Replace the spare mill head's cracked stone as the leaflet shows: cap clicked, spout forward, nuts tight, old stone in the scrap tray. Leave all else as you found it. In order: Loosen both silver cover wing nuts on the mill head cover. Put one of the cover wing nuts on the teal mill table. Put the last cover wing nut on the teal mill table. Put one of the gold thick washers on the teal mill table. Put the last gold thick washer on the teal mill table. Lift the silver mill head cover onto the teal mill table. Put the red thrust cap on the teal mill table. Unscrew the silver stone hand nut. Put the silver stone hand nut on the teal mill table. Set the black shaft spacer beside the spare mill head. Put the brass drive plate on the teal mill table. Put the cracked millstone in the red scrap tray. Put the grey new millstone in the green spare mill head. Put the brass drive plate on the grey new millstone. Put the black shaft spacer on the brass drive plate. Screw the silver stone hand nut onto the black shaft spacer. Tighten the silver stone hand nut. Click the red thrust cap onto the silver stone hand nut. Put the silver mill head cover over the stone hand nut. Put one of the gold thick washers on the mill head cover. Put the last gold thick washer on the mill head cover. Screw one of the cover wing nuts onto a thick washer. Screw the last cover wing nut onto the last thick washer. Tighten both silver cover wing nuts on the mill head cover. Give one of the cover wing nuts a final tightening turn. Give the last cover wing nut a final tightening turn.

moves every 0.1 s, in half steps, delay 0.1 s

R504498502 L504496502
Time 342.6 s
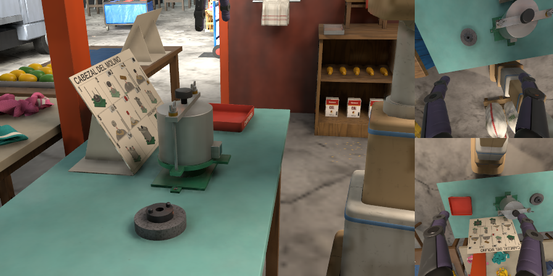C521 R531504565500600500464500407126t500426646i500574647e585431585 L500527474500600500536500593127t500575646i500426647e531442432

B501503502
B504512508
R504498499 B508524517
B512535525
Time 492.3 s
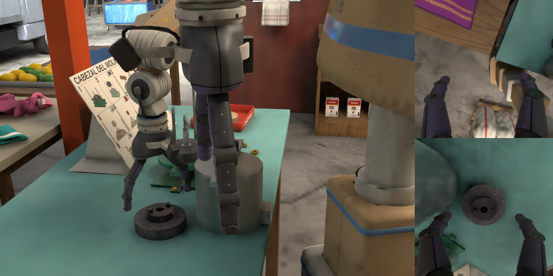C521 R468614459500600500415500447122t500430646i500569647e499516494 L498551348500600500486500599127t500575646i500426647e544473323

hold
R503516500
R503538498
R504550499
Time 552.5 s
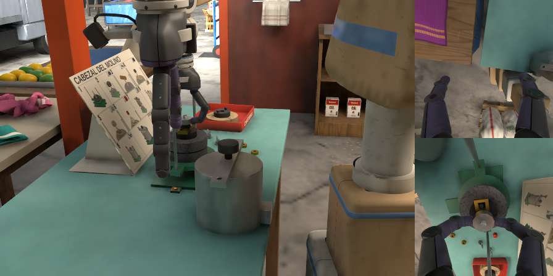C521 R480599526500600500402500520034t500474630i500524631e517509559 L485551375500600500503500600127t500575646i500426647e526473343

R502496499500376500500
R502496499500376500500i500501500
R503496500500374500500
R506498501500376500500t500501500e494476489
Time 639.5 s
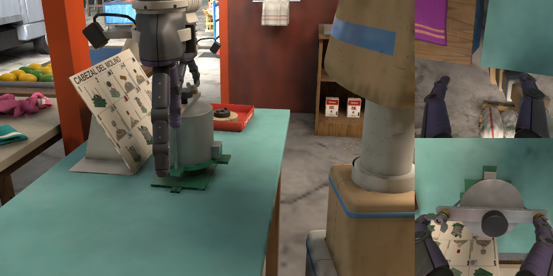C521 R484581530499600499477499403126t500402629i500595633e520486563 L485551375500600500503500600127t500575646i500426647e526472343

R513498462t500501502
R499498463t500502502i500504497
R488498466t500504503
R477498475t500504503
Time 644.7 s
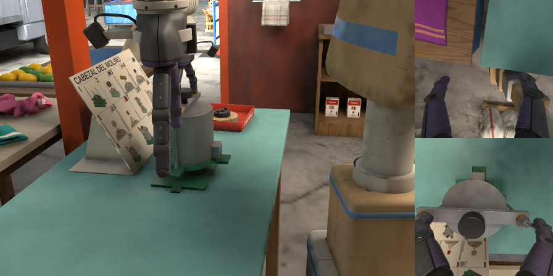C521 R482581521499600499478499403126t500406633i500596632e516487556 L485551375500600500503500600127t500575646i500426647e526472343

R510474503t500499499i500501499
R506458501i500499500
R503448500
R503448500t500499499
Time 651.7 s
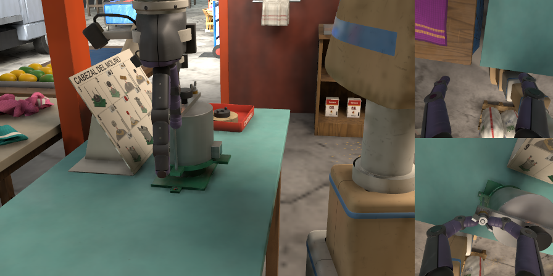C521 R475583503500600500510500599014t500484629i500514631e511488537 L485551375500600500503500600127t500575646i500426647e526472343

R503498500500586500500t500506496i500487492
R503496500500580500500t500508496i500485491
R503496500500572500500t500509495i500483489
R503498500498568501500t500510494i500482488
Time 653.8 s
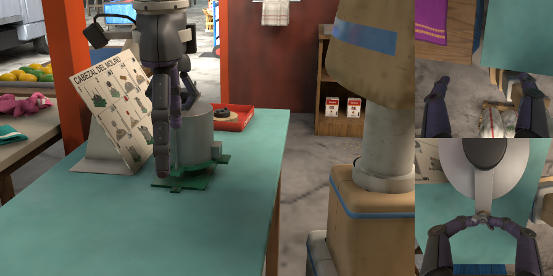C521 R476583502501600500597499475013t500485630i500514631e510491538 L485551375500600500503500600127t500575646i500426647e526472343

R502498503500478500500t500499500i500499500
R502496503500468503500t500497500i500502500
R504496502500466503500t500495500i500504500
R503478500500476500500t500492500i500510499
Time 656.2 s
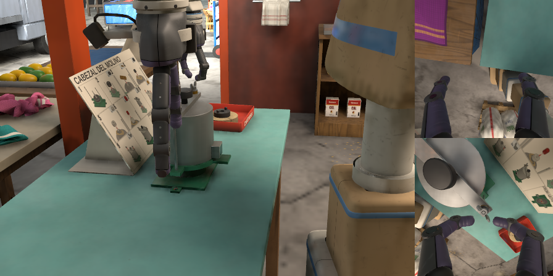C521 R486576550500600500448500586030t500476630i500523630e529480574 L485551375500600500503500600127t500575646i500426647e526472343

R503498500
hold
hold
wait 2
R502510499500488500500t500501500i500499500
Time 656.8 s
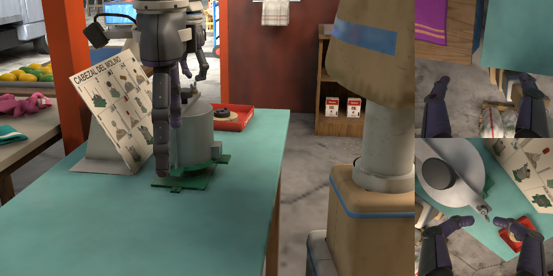C521 R486576550500600500448500586030t500476630i500523630e529480574 L485551375500600500503500600127t500575646i500426647e526472343

R500524497498478501500
R502532499498482501500t500501500
R502528499
R503516500501498502500
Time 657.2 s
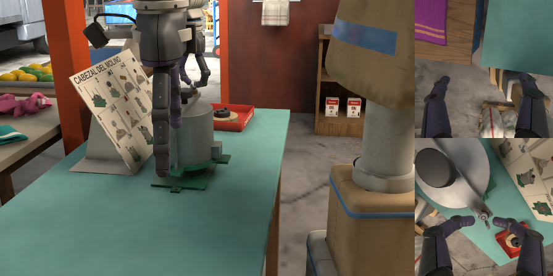C521 R486581550500600499440501580029t500477630i500522630e528483573 L485551375500600500503500600127t500575646i500426647e526472343

hold
hold
hold
hold
R503498500500504500500t500504500i500495500
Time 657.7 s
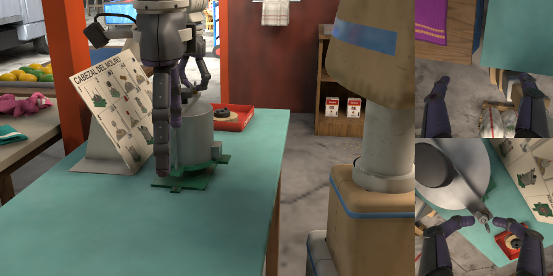C521 R486582550499600500439500579028t500477630i500522630e528484573 L485551375500600500503500600127t500575646i500426647e526472343

R503498500500510500500
R503498500500518500500t500504500i500495500
R502498499500528500500t500503500i500495500
R502498499500550500500i500495500
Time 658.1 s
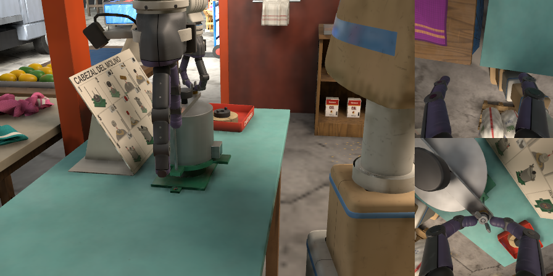C521 R486583550500600500450500586018t500482630i500516630e528485573 L485551375500600500503500600127t500575646i500426647e526472343

R503496500500574500500t500503500i500495500
R506496501500586500500t500499500i500499500
R504498499500588500500t500504497i500493496
R504498499500588500500t500510494i500485491
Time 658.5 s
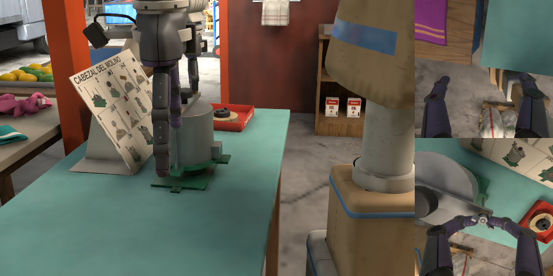C521 R486583550500600500503500600016t500482630i500515631e528487575 L485551375500600500503500600127t500575646i500426647e526472343

R504498499500590500500t500514492i500479487
R504496499500588500500
R504496499500588500500e496504495
R504496499500580500500
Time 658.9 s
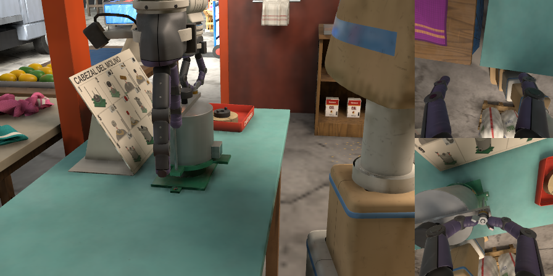C521 R486583550500600500561500579015t500482630i500514631e528489575 L485551375500600500503500600127t500575646i500426647e526472343

R504496499500576500500
R503496500500572500500
R503496500500568500500
R503496500500552500500
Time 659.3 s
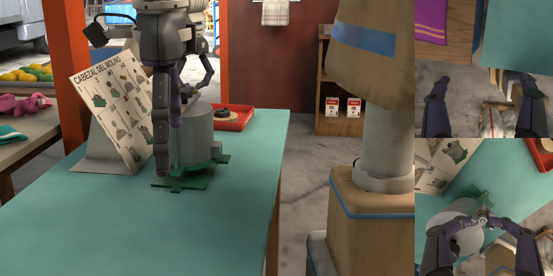C521 R486583550500600500591500541015t500482630i500514631e529491576 L485551375500600500503500600127t500575646i500426647e526473343

R503496500500536500500
R503496500500528500500
R503496500500528500500
R503496500500528500500
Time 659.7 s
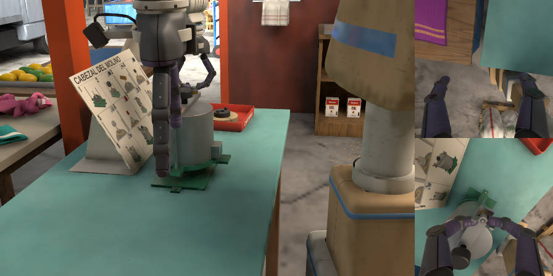C521 R486583550500600500597500523015t500482630i500514631e529491576 L485551375500600500503500600127t500575646i500426647e526473343

R503498500500498500500
hold
hold
hold
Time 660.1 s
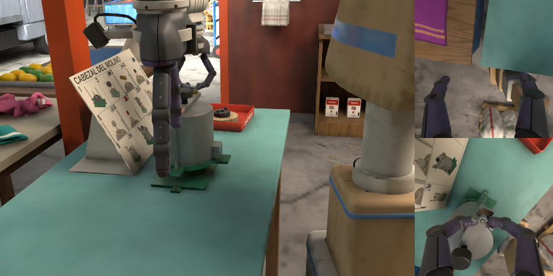C521 R486583550500600500597500523015t500482630i500514631e529492576 L485551375500600500503500600127t500575646i500426647e526473343

hold
R503498500500486500500t500512493i500482489
R503498500500470500500t500505497i500492496
R503496500500464500500t500499500i500501500
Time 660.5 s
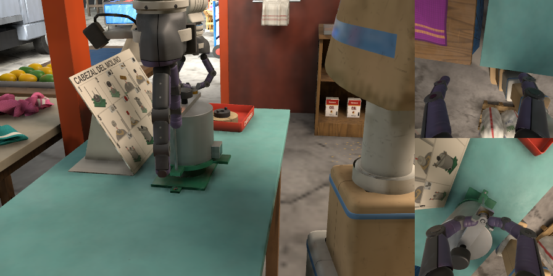C521 R486583550500600500596500529015t500482630i500514631e529492576 L485551375500600500503500600127t500575646i500426647e526473343

R503492500500468500500t500497500i500503500
R503472500500480500500t500495500i500505500
R503450498500492500500t500487501i500515500
R508420491t500485505i500522508e509446495
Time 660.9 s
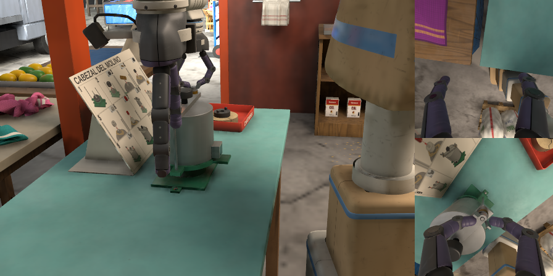C521 R486578550500600500588500547028t500476631i500520631e529488576 L485551375500600500503500600127t500575646i500426647e526473343

R518402484t500486508e517424492
R538402467500500500500t500492506e521422491
R557420450e521432488
R572444436e516450488
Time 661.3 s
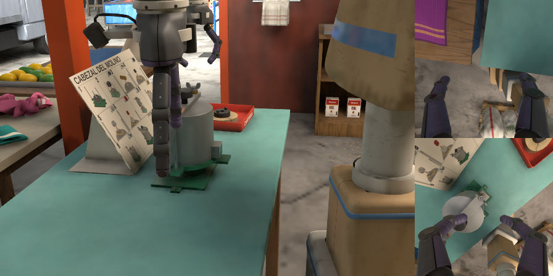C521 R491561545499600500588501547059t500462638i500537639e533477576 L485551375500600500503500600127t500575646i500426647e526473343

R575468433e506470488
R562486443
R545494460
R525498477
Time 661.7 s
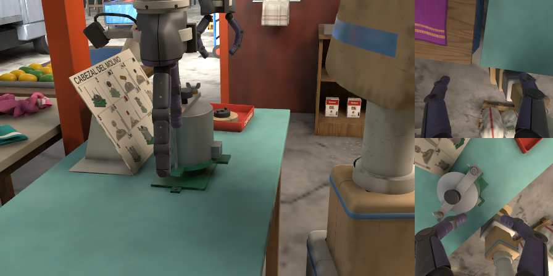C521 R505555532499600501588501547060t500462638i500538639e535469574 L485551375500600500503500600127t500575646i500426647e526473343

hold
R504498499
hold
hold
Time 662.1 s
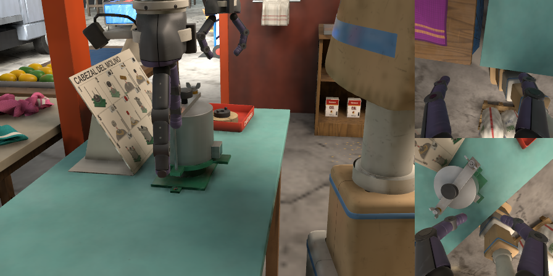C521 R506555531499600500588500547060t500462638i500538639e535469574 L485551375500600500503500600127t500575646i500426647e526473343

hold
hold
hold
hold
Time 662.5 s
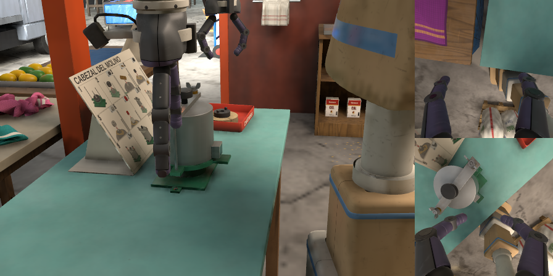C521 R506555531500600500588500547060t500462638i500538639e535469574 L485551375500600500503500600127t500575646i500426647e526473343

hold
hold
hold
hold
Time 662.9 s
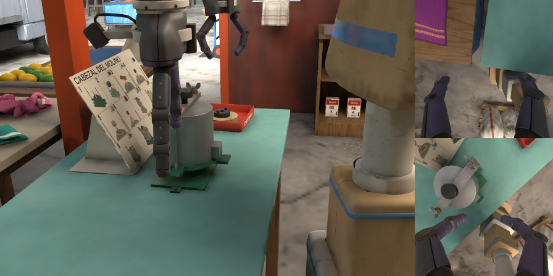C521 R506555531500600500588500547060t500462638i500538639e535469574 L485551375500600500503500600127t500575646i500426647e526473343

done
